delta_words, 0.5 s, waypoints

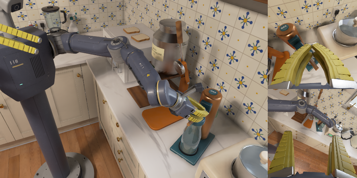R -289 244 534, 70 55 45, 64 -22 -73, 110. L 285 557 573, 80 57 16, 20 0 -98, 0. Camera 849, 1 60 80, 100 -2 0

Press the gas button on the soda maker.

R right 0 L right 48 up 63 away 67 ccw 7 open 1
